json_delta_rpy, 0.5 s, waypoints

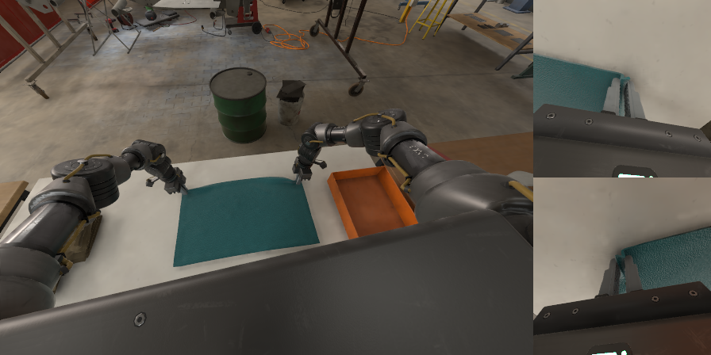R 533 -263 17, -8 11 -99, -99 5 9, 11. L 591 290 16, -5 -10 -99, 100 -7 -4, 9. Base. Head -12 58. Camera 116 -14 778, 52 -11 -85, -21 -98 0

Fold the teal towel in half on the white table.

{"right": {"position": {"x": -5.2, "y": 0.5, "z": -1.1}, "rotation": {"roll": 0.0, "pitch": 0.1, "yaw": 0.0}, "grip": 0.05}, "left": {"position": {"x": -6.6, "y": 0.2, "z": -2.1}, "grip": 0.04}, "base": {"forward": -0.1, "left": 0.0, "turn_left": 0.0}, "head": {"pan": 0.1, "tilt": 0.0}}
